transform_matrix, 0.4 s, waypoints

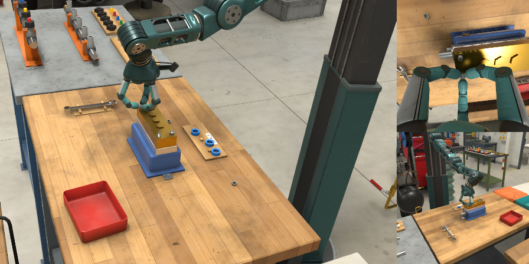R 563 178 119, -1 5 -100, 32 95 4, 13, tips 0 -14 137, 13 7 137, -13 8 137. Base. Camera 582 1321 807, -14 -82 -55, -99 10 9
matrix: -0.949 0.315 -0.012 0.563 0.314 0.948 0.050 0.178 0.027 0.044 -0.999 0.119; gripper: 0.013; thumb: 0.000 -0.014 0.137; index: 0.013 0.007 0.137; middle: -0.013 0.008 0.137
base: 0.000 0.000 0.000

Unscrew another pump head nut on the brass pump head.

matrix: -0.964 -0.264 -0.036 0.563 -0.266 0.963 0.040 0.179 0.024 0.048 -0.999 0.118; gripper: 0.006; thumb: 0.000 -0.012 0.137; index: 0.008 0.005 0.135; middle: -0.007 0.004 0.135
base: 0.000 0.000 -0.001
